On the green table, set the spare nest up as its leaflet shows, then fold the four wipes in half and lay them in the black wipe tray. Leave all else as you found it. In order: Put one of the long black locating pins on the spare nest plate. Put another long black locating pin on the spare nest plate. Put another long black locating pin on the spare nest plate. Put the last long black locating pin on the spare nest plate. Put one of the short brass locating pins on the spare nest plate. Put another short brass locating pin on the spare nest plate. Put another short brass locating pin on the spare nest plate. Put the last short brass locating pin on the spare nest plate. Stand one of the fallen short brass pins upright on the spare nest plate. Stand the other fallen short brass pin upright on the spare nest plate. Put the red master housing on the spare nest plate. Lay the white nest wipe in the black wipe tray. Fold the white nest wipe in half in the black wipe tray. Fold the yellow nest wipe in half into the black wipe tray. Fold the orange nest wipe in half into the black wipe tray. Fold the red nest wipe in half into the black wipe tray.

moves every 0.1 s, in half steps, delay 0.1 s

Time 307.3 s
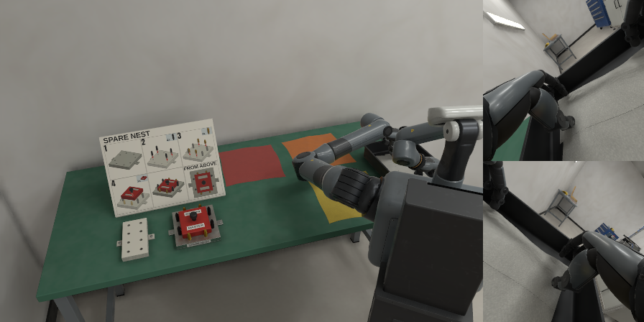C535 R664731535525597506594474522030t517515624i526578625m506544575r487540567e682638481 L655731582526597506406526478029t516485623i526422625m506456575r487460566e547703527

hold
R499500498
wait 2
R500500500 L500502500
R500502500
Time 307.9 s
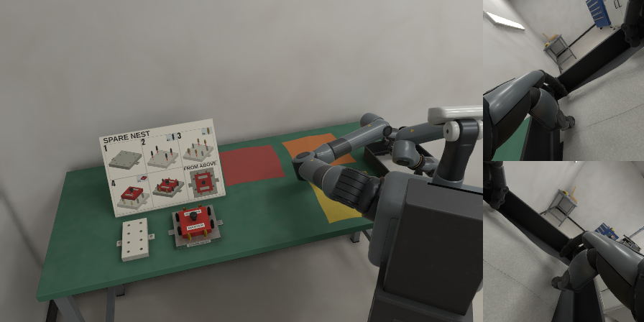C535 R664731535525597506594474522030t517515624i526578625m506544575r487540567e681638481 L655731582526597506406526478029t516485623i526422625m506456575r487460566e546703526

R500504500 L500504500
R500504500 L502504499
R500504500 L502504499
L500504500
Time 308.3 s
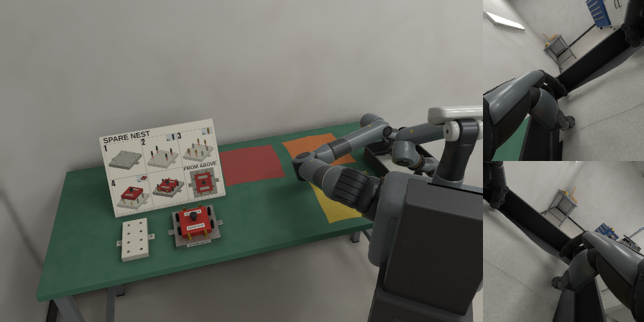C535 R664732535525597506594474522030t517515624i526578625m506544575r487540567e681638482 L655732582526596506406526478029t516485623i526422625m506456575r487460566e546704526

Lt501500501
L500504500
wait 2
L500506500t501501500
R500502500 L497506499
R496504500501500502500 L493506499501500502500
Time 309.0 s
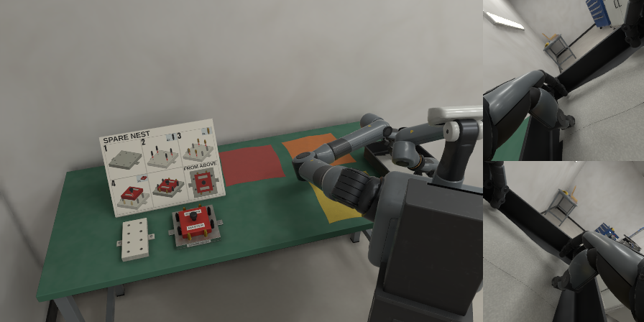C535 R664732534525597506594474522029t517515624i526578625m506544575r487540567e681638482 L655732582525597506406526478028t517484624i526422625m506456575r487460566e546703526

R493504499 L490506498499500503500t501502500
R490502498499500503500t500498500 L488504497
R488502497 L488504497499500503500t500504500e488492498
R488502497499500503500t500497500 L486504497
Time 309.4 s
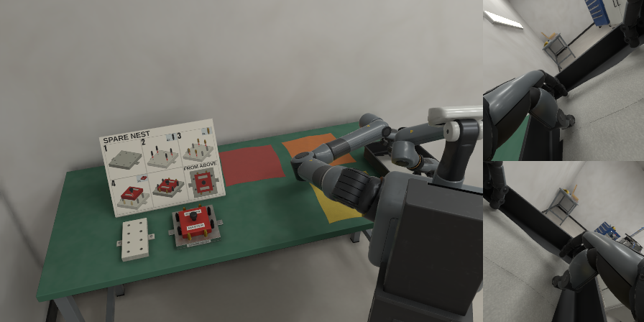C535 R662732534523597506595476522028t517517623i526578625m506544575r487540567e681639482 L652732582523597506405524478028t517483623i526422625m506456575r487460566e544702526

R490502498 L486504497499500503500
R490502498499500503500t500496500 L486504497499500503500t500504500
R488504498 L486504497499500503500
R490504498499500503500 L487504499
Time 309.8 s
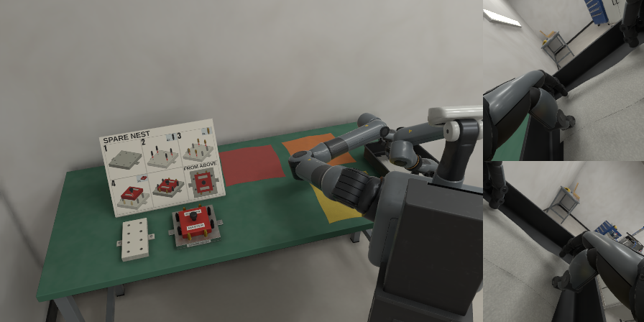C535 R660732533521598505595478522029t517516623i526578625m506544575r487540567e681639482 L650732581522597505405522478029t517485623i526422625m506456575r487460566e543702526

R490502498 L488504498499500503500
L493504499
R496502502 L496504500t499502501
R498502501t499496501
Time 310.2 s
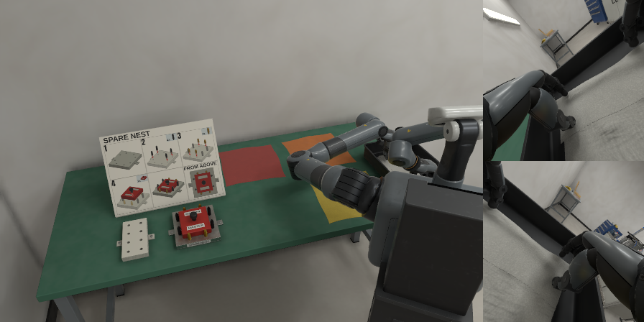C535 R658732533520598505595479522029t517515623i526578625m506544575r487540567e680639482 L648732581520598505405521478030t517485623i526422625m506456575r487460566e541701525

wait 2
R500504500500500500500
hold
R503504501t500497500 Lt500502500
R505504502 L501504502
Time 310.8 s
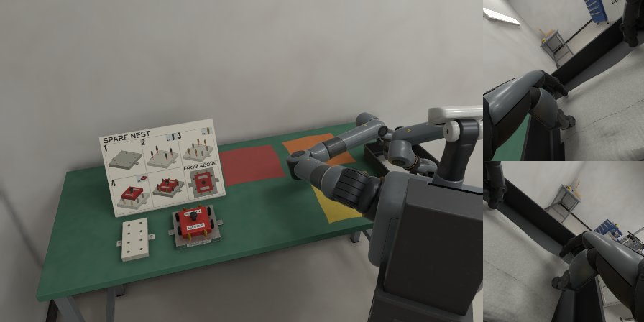C535 R658732533520598505595479522030t517515624i526578625m506544575r487540567e681639482 L648732581520598505405521478029t517485624i526422625m506456575r487460566e541701525

R508504503 L505504502
R512504502 L510504502t500502499
R517504504t500499500 L512504503
R519504505t500501500 L514504503
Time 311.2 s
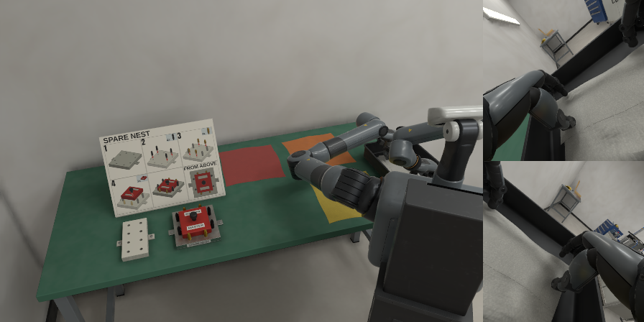C535 R659732533520598505595480522032t516512624i526578625m506544575r487540567e681639482 L648732581520598505405521478031t517487624i526422625m506456575r487460566e542701526

R519504505t500502500 L515504505t500499500
R519504505t501503500 L515504505
R519504505 L515502505t500498500
R519504505t501503500 L515502505
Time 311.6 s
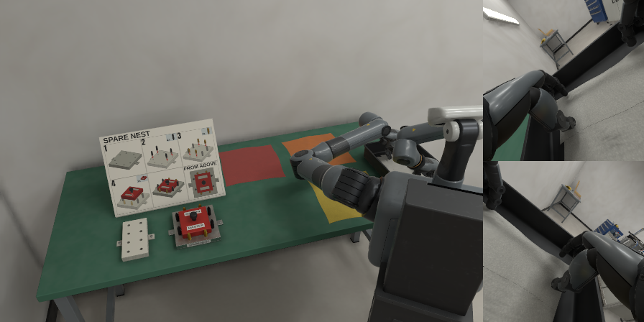C535 R662732534520598505595480522032t516513624i526578625m506544575r487540567e684638481 L651732581520598505405521478031t517487623i526422625m506456575r487460566e545701527

R517504504 L512502503
R514504503 L510502504t500499501
R512504502 L510502502t500499501
R510504502
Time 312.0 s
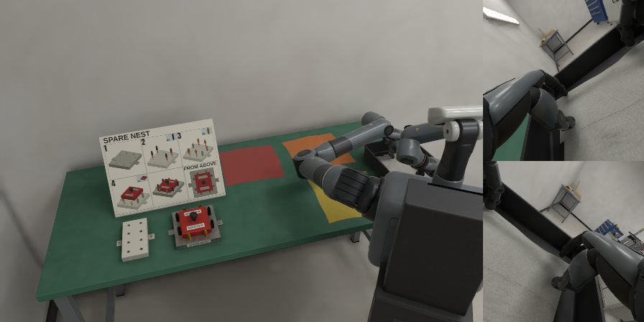C535 R665732535520598505595480522029t517515624i526578625m506544575r487540567e685638481 L654732582520598505405521478030t517486623i526422625m506456575r487460566e547702527

Lt500499500
Lt500499500
L501504502
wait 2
L501502502
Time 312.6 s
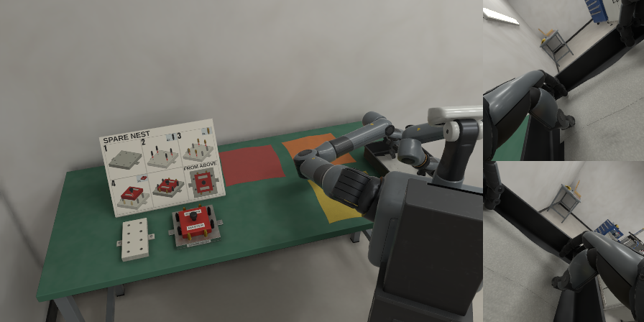C535 R666732535520598505595480522029t517516624i526578625m506544575r487540567e686638480 L655732582520598505405521478029t517484624i526422625m506456575r487460566e548702528

R502502499
L500500500
R501500502
Rt499500500 Lt501500499
R498500501t499500499 L498500501
R497500497 L496500500
R495500498 L495498498t500501500
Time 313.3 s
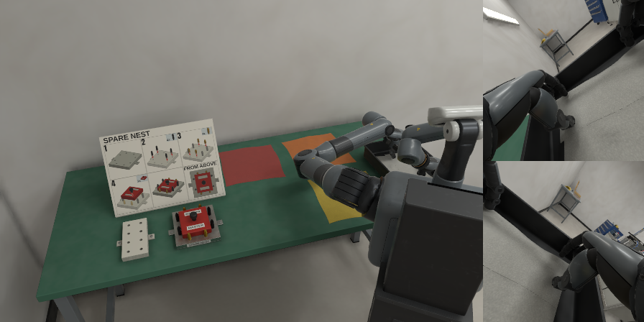C535 R666732535520598505595479522029t517516624i526578625m506544575r487540567e686638480 L654732582520598505405521478028t517484623i526422625m506456575r487460566e548702528

R493500499 L492498497
R493500499t500499501 L492500497
R492500497 L493500499
R492500497 L495500498
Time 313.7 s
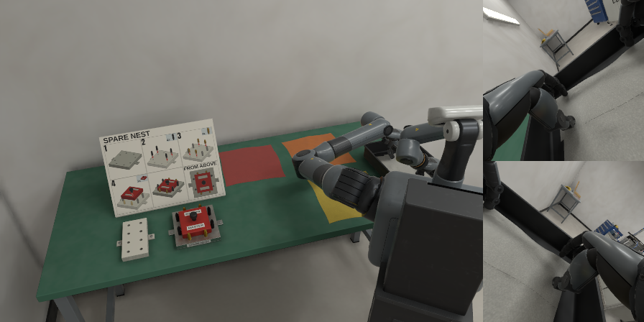C535 R665732535520598505595479522029t516516623i526578625m506544575r487540567e685638481 L653732582520598505405521478029t517485623i526422625m506456575r487460566e546702527

R495500498 L496500500
R497500499t501499500 L496500500
hold
hold
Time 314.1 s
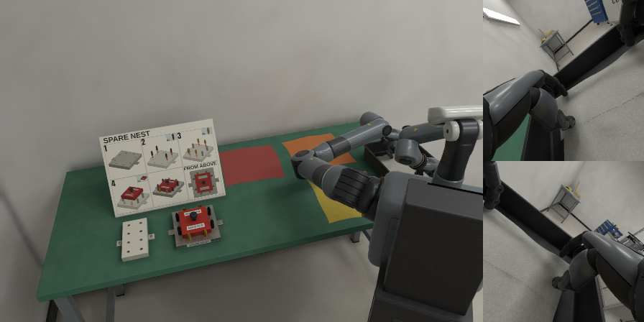C535 R664732534520598505595479522029t517515624i526578625m506544575r487540567e684638481 L652732582520598505405521478029t517485623i526422625m506456575r487460566e545702527

hold
R500502500
R500504500 L500502500
hold
R503504501 L503502501
R508504503t500499500 L505502502
R512504503 L505502502
R514504503 L505502502
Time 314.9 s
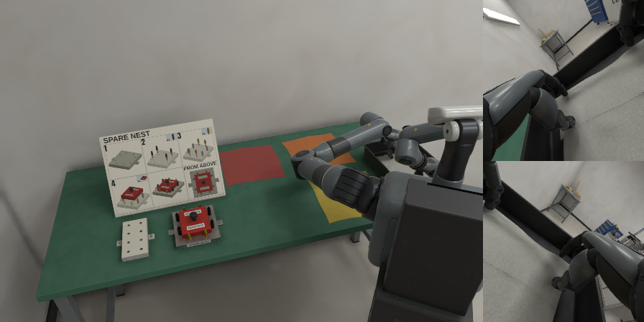C535 R664732535520598505595479523030t517515623i526578625m506544575r487540567e685638481 L652732582520598505405521478029t517485623i526422625m506456575r487460566e546702527

R516504502 L507502501t500500501
R517504504 L507502501
R515504505 L507502501t499500501
R510504502
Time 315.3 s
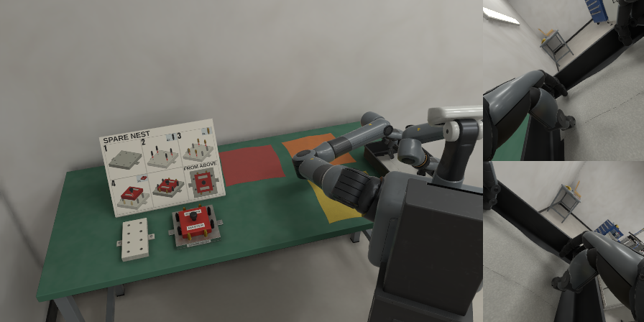C535 R667732535520598505595480523030t517514623i526578625m506544575r487540567e686638480 L653732582520598505405521478030t517485624i526422625m506456575r487460566e547702527

R507504501
R504502500t500501500 L502502499t500499500
R503500501 L503500501
R503496501 L503496501
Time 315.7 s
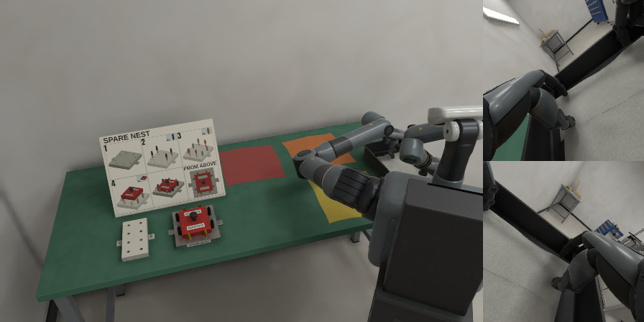C535 R668732536520598505595479522030t517515623i526578625m506544575r487540567e687638480 L654732582520598505405521478030t516485624i526422625m506456575r487460566e547702527

R500492500 L500492500t501499499
R493490499 L495490498500500500500t501500499
R488492498501500502500 L490492498499500503500
R481496497500500504500 L487496499t500501500
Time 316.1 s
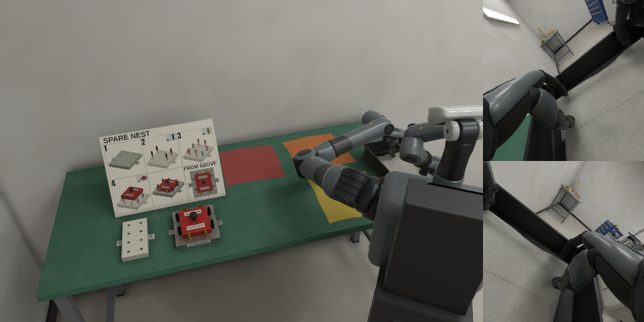C535 R668731535520598505595479522029t517515623i526578625m506544575r487540567e687637480 L653731582520598505405520478029t517484623i526422625m506456575r487460566e547701527

R479500496498500505500 L485500500500500504500
R477502497498500505500 L482502499500500504500
R474502496 L481500497498500505500
R472500495500500504500 L481500497498500505500
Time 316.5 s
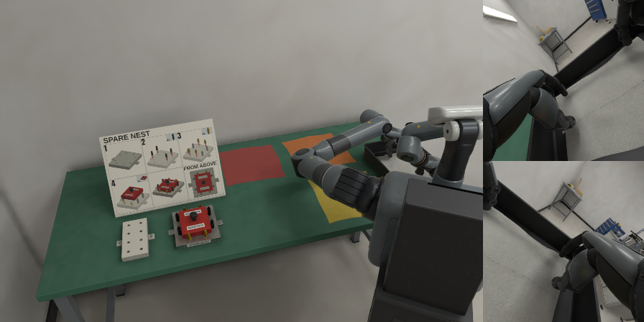C535 R663731535517599504596483523029t517515623i526578625m506544575r487540567e686638480 L650731582517598504404518478030t517485623i526422625m506456575r487460566e545700527

R474500496498500505500 L481500497500500504500
R477502497498500505500 L481502497500500504500
R474502496500500504500 L481502497498500505500
R472500496500500506500 L480502498498500505500
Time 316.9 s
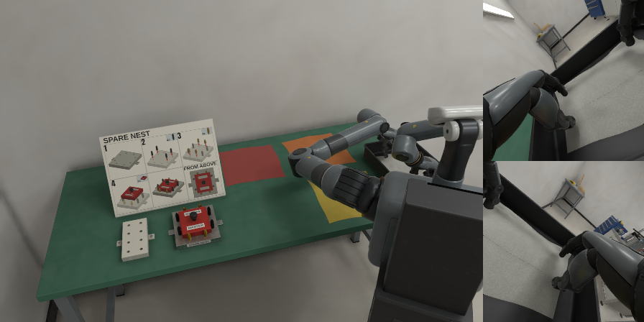C535 R657731534513599503596487523029t517515623i526578625m506544575r487540567e684639481 L645731581513599503404514477030t517485623i526422625m506456575r487460566e542699526

R474500496 L480500498498500505500
R476502495498500505500 L481500497498500505500
R477502497498500505500 L483502496500500504500
R477502497500500504500 L486502497500500504500
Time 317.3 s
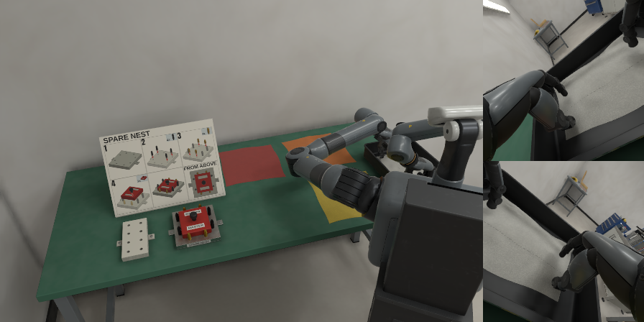C535 R652731533510599502597490523029t517515623i526578625m506544575r487540567e683639482 L641731581510599502403510477030t517485623i526422625m506456575r487460566e540698526

R480500498500500504500 L487500499500500504500
R486500497 L488500498499500503500
R488500498499500503500 L490500498499500503500
R491500499
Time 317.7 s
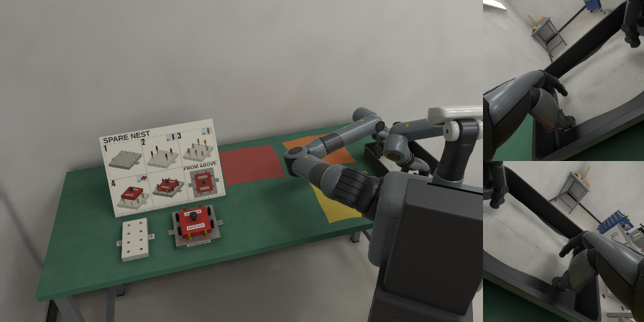C535 R647732532507600502597493523029t517515623i526578625m506544575r487540567e681640483 L638732580507600502403507477030t517485623i526422625m506456575r487460566e538697525

R496500500 L498498501
L498500501
hold
hold
hold
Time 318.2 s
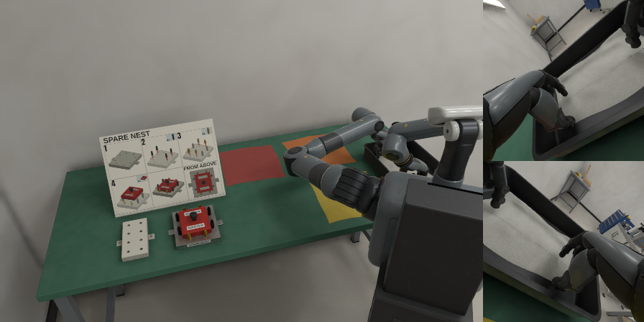C535 R646732532506600501597494523029t517515623i526578625m506544575r487540567e681640483 L637731580506600502403506477030t517485623i526422625m506456575r487460566e538697525

R499500498
R499502498 L499502498
R497506499 L497506499
R498508501 L497508499
R500508500 L497510499
R499510498 L497510499
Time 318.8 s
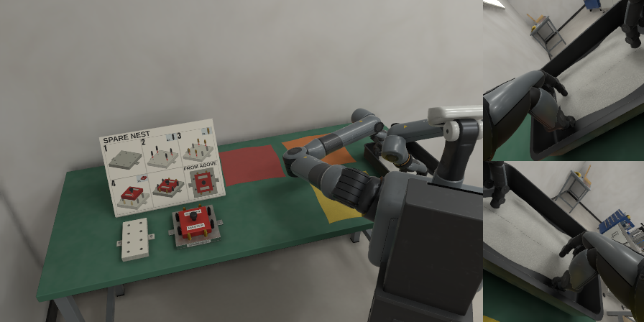C535 R646733532506600501597494523029t517515623i526578625m506544575r487540567e680641483 L637733580506600502403506477030t517485623i526422625m506456575r487460566e538697525

R499508498 L497506499
R500504500 L497504499
R500504500
Rt500499500
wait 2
Rt500504501i500494500 L500506500499500503500t500496500i500505500
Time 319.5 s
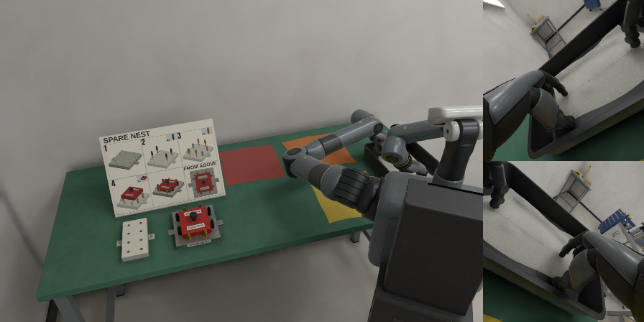C535 R645734532506600502597494523029t517516623i526578625m506544575r487540567e680642484 L636734580506600502403506477029t517484623i526422625m506456575r487460566e537697525

L500506500498500505500
Rt500505500i500494500 Lt500496500i500505500
Rt500505500i500494500 Lt500496500i499505500
Rt500505500i499494500 L503504501t500496500i499505500
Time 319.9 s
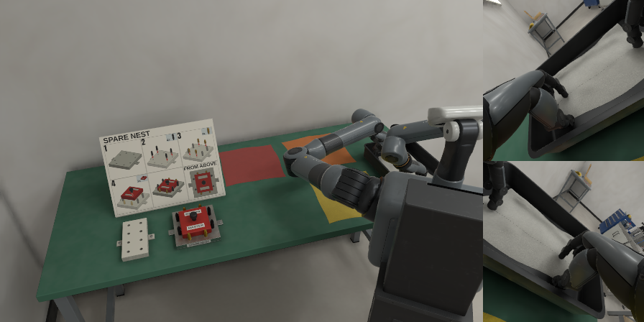C535 R645734532506600502597494523023t517518624i526571625m506544575r487540567e680642484 L636734580504600501403504477024t517482623i526428625m506456575r487460566e538697525

Rt500505500i499494500 Lt500496500i499506500
Rt500506500i499494500 Lt500495500i499506500
Rt500507500i499494500 Lt500495500i499506500
Rt500507499i499493499 Lt500495500i499506500
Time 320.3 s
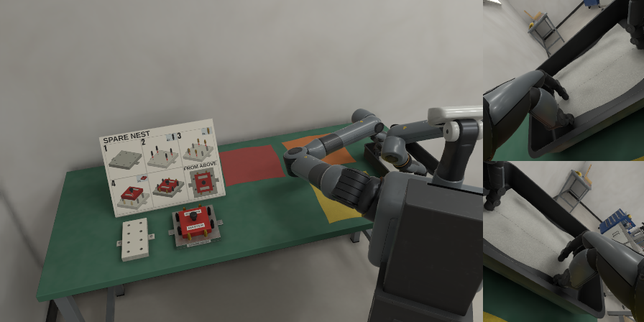C535 R645734532506600502597494523016t517522624i525564625m506544575r487540567e680642484 L636734580504600501403504477017t517479624i525435625m506456575r487460566e538697525

Rt500507499i499493499 Lt500495500i499506500
Rt500507500i499494500 Lt500494500i499506500
Rt500505500 Lt500494500i499506500
Rt500505500i499495500 Lt500494500i499507500
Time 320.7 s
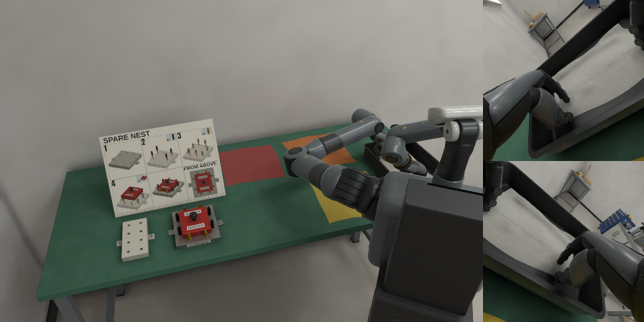C535 R645734532506600502597494523006t517528624i524557625m506544575r487540567e680642484 L636734580504600501403504477011t516476624i525441625m506456575r487460566e538697525

Rt500507499i499494499 Lt500493500i499507500
Ri499494499 Lt500493499i499508498
Rt500506500i499495499 Lt500492499i499507498
Ri500496499 Lt501493500
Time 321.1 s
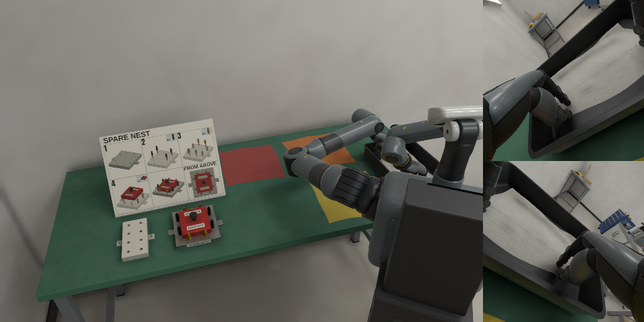C535 R645734532506600502597494523000t516534623i524551625m506544575r487540567e680642484 L636734580504600501403504477000t516470624i524450625m506456575r487460566e538697525

Rt501505500
Rt501506500 Lt501494500
Rt500507499 Lt501492499
Rt500508499 Lt500492499
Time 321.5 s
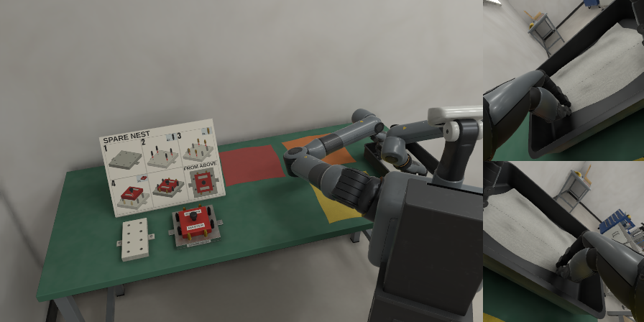C535 R645734532506600502597494523000t517537624i524548624m506544575r487540567e680642484 L636734580504600501403504477000t516464624i524452624m506456575r487460566e538697525

Rt500508499 Lt500492499
Ri500499499 Lt501492499
Rt501507498i499494498m500500499r500500499 Lt501493499i500502499
Rt502510496i499490496m500500497r500500497 Lt501491497i499507497m500500498r500500499
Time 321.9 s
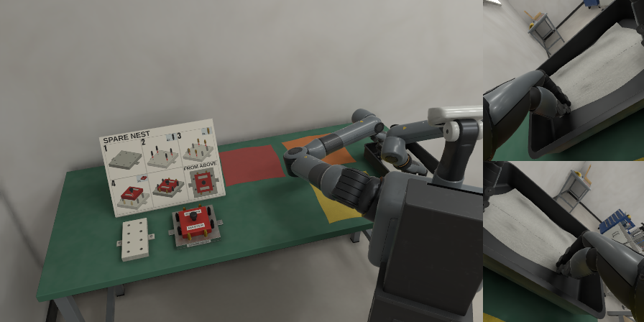C535 R645734532506600502597494523000t516540625i524550625m506544575r487540567e680642484 L636734580504600501403504477000t516461625i524450625m506456575r487460566e538697525

Lt501490497i499509497m500500497r500500497
Rt502510497m500500497r500500497 Lm500500497
Rm500500497r500500497 Lt502491497m500500497r500500497
Rm500500497r500500497 Lm500500497r500500497
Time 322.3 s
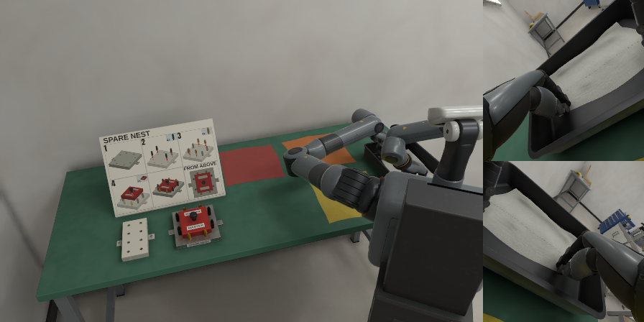C535 R645734532506600502597494523000t515540624i524549624m506544572r487540564e680642484 L636734580504600501403504477000t515459624i524450625m506456572r487460564e538697525

Rm500500497r500500497 Lm500500497r500500497
Rm500500497 Lm500500497r500500497
Rm500500497r500501498 Lm500500497r500499498
Lm500500497r500499498
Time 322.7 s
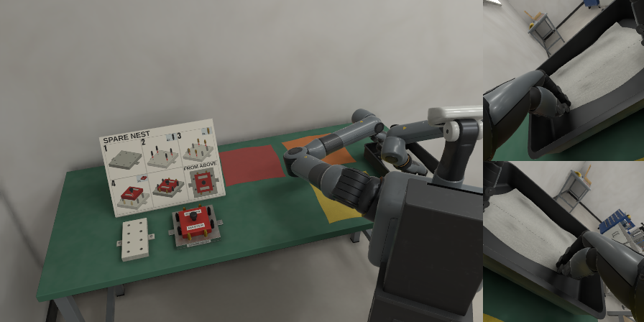C535 R645734532506600502597494523000t515540624i524549624m506544567r487540560e680642484 L636734580504600501403504477000t515459624i524450625m506456568r487460560e538697525

Rm500501498r500501499 Lr500499499
Rr500501499 Lm500499498r500499499
Lr500499499
hold
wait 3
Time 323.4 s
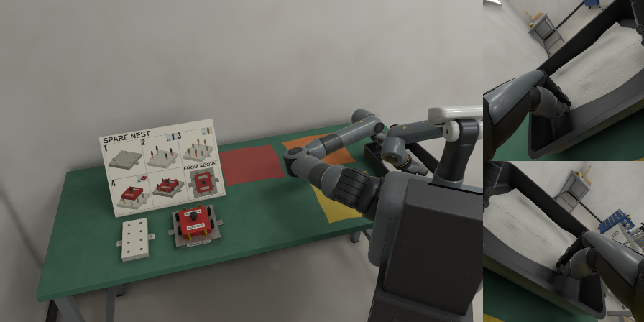C535 R645734532506600502597494523000t515540624i524549624m506545565r487542558e680642484 L636734580504600501403504477000t516459624i524450625m506455565r487458558e538697525

Rt502508497i499493497 L500502500499500498500t502493497i499507497
R503502501499500503500t501497500i500505501m500499503r500499502 L500502500501500497500t501504500i500495501m500501503r500501503
R503500501t501479501i502525503m500499507r500499505 L503500501t501521501i502475503m500501507r500502506
R503496501t501469500i503531501m500499509r500500507 L503498501t501528500i503465501m500501509r500502507
R502494499t501469499i503527499m500500506r500500506 L503496501t501530499i503474499m500499506r500500506
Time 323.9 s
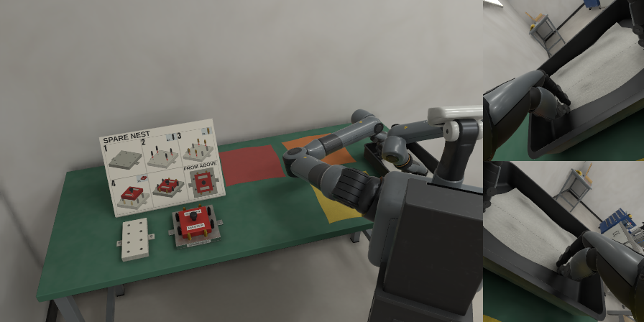C535 R646734532505600501597495523000t516537624i524556626m506544568r487541560e681642483 L636734580505600502403505477000t516464624i524444626m506456568r487459561e538697525

R502494499t501480497m500500504r500499504 L502494499t501523498m500500504
R503494501t500494499r500499502 L504492500t500510499r500500502
R505494502t500501500 L507494501t500501500
R507496501501500502500 L509496501t500496500
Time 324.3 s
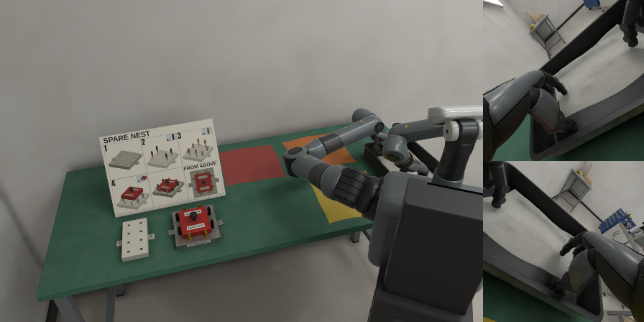C535 R646733532505600501597495523040t517507623i527582625m506543575r487540566e682641483 L637732580505600501403505477041t517494623i527418625m506457575r487460567e539697526

R510498502 L510498502499500503500
R510500502 L510500502
R510500502499500503500 L510500502
R509500501 L510500502
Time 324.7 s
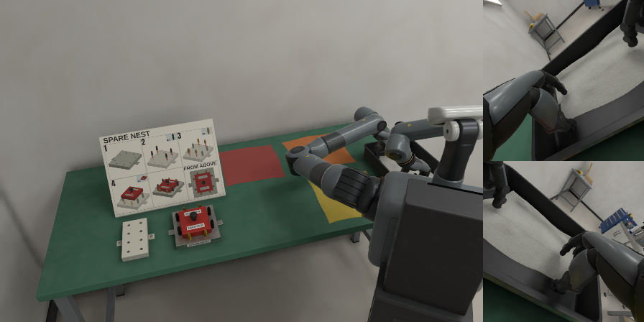C535 R648732533504600501597496523037t517509624i527583625m506543575r487540567e684641482 L639732581504600501403504477037t517491623i527418625m506457575r487460567e541697527

R507500501 L510500502499500503500
R507502501 L510500502
R510502502499500503500 L510500502
R509500501 L509500501501500502500
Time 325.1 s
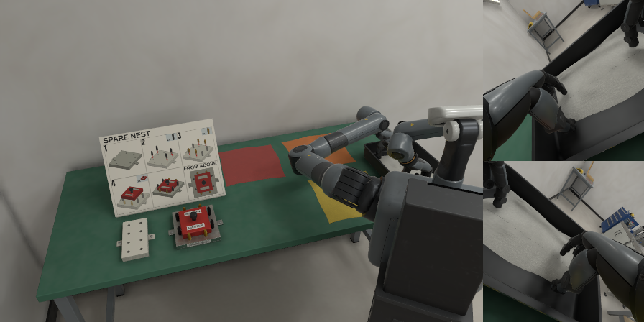C535 R650732533503600501597497523037t517509624i527583625m506543575r487540567e685641482 L641732581503600500403503477037t517491623i527418625m506457575r487460567e543697527

R507500501 L509500501
R505500502 L507500501
L504500500
R503500501 L503500501
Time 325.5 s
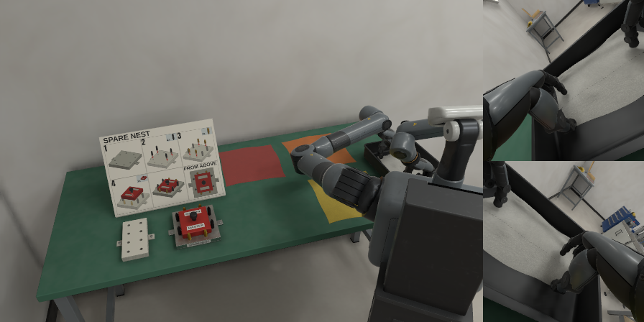C535 R651733534502600500597498523037t517509624i527583625m506543575r487540567e687641482 L643732582502600501403502477037t517491623i527418625m506457575r487460567e545697528

hold
R502498499 L502498499
hold
hold
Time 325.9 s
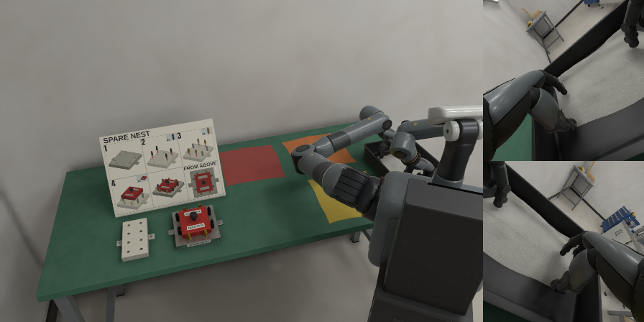C535 R652732534502600500597498523037t517509624i527583625m506543575r487540567e687641481 L643732582502600501403502477037t517491623i527418625m506457575r487460567e545697528

hold
R500502500 L500502500
R499504498 L498504501
R499506498 L498506501
R500506500 L499506498
